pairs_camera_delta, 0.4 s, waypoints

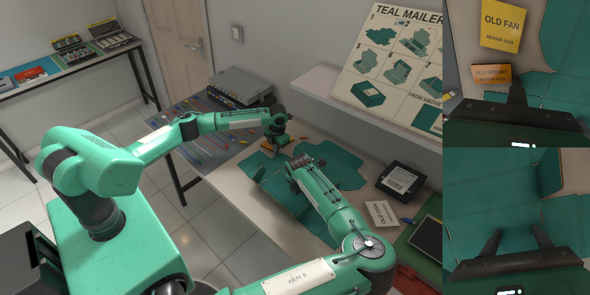R 317 183 1040, 29 58 76, 59 51 -63, 70. L 247 19 1218, 10 72 69, 59 51 -62, 0. Base. Camera 895, -10 -72 -69

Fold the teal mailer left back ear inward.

R: position x=+2 y=+6 z=+5 rotation rx=-0.7 ry=+0.2 rz=+0.0 | L: position x=-7 y=-2 z=+14 rotation rx=+0.1 ry=+0.0 rz=+0.1 grip=+1 | base forward=+0 left=+0 turn_left=+0.0
